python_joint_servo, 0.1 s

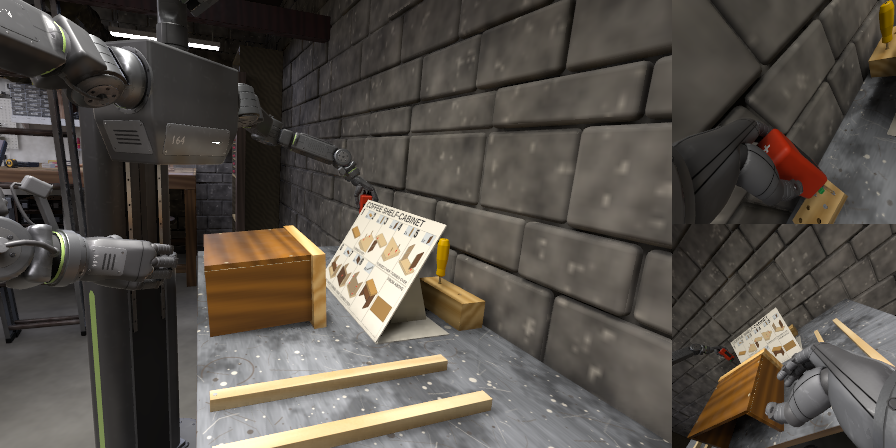R joints -53 108 -11 105 21 62 111, 282 -279 249, -47 85 -22, 88 45 -13, 30, tips 12 18 104, 18 61 105, 3 61 106, -10 62 102, -23 63 92. L joints 109 115 -123 83 100 -37 -19, 306 668 214, 5 -6 -100, -95 -32 -3, 36, tips 12 -16 104, 19 -66 105, 5 -64 105, -9 -36 47, -18 -35 43. Torso joints 843. Base. Camera 740 -671 406, -37 91 -19, 92 39 5
right.servo_j([-0.921, 1.893, -0.191, 1.832, 0.375, 1.084, 1.930])
right.gripper.move(0.030)
right.move_thumb(0.012, 0.018, 0.104)
right.move_index(0.018, 0.061, 0.105)
right.move_middle(0.003, 0.061, 0.106)
right.move_ring(-0.010, 0.062, 0.102)
right.move_little(-0.023, 0.063, 0.092)
left.servo_j([1.896, 2.010, -2.147, 1.444, 1.752, -0.639, -0.333])
left.gripper.move(0.036)
left.move_thumb(0.012, -0.016, 0.104)
left.move_index(0.019, -0.066, 0.105)
left.move_middle(0.005, -0.064, 0.105)
left.move_ring(-0.009, -0.036, 0.047)
left.move_little(-0.018, -0.035, 0.043)
torso.move(0.843)
base.move(0.000, 0.000, 0.000)

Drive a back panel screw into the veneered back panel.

right.servo_j([-0.919, 1.895, -0.192, 1.835, 0.376, 1.082, 1.931])
right.move_index(0.017, 0.061, 0.106)
left.servo_j([1.900, 2.007, -2.159, 1.438, 1.757, -0.635, -0.340])
left.gripper.move(0.022)
left.move_thumb(0.015, -0.049, 0.092)
left.move_index(0.019, -0.051, 0.102)
left.move_middle(0.004, -0.047, 0.100)
